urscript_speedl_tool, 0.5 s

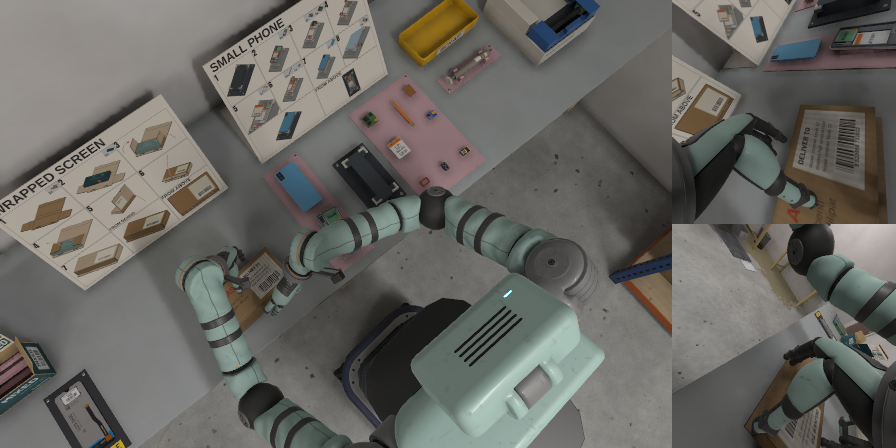R -120 1157 137, -7 100 6, -65 0 -76, 81, tips 11 -8 103, 17 88 105, 2 88 105. L -230 1163 195, 19 94 -28, 6 -30 -95, 51, tips 13 8 103, 14 -75 107, 5 -37 63. Base. Camera 1984, 0 97 26, 100 0 0

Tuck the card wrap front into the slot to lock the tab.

speedl(in_tool([0.012, -0.141, -0.099, 0.01, -0.51, 0.00]), a=5) # right
rq_move(2) # right
set_thumb([0.001, -0.002, 0.000]) # right
set_index([0.000, 0.000, 0.000]) # right
set_middle([0.000, 0.000, 0.000]) # right
speedl(in_tool([-0.085, 0.119, -0.090, -0.09, 0.00, -0.01]), a=5) # left
rq_move(64) # left
set_thumb([0.000, 0.006, 0.000]) # left
set_index([-0.003, -0.016, -0.002]) # left
set_middle([0.000, 0.000, 0.000]) # left
set_base([0.000, 0.000, 0.000])
